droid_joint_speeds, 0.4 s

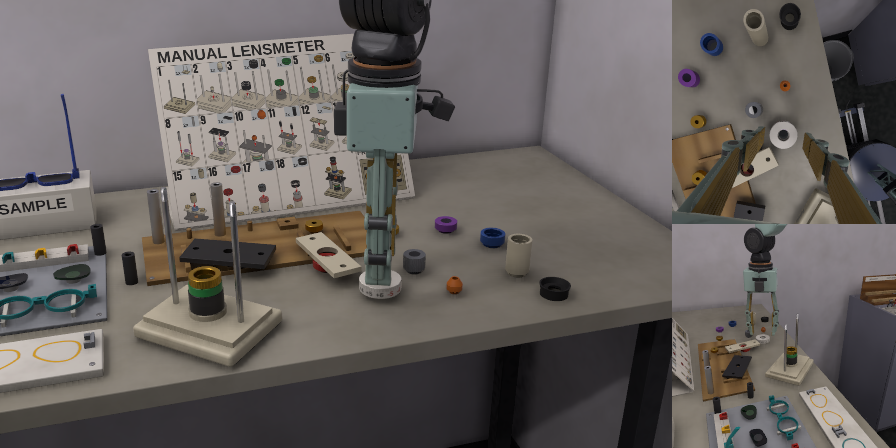R joints -15 52 88 0 40 -115, 875 227 61, -1 0 -100, -76 -65 1, 75. Torso joints 203. Base. Camera 194 -435 547, 61 67 -42, 74 -67 -1

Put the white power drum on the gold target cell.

[0.00, 0.03, 0.01, 0.02, -0.05, 0.01, 0.57, 0.000, 0.000, 0.000, 0.000]
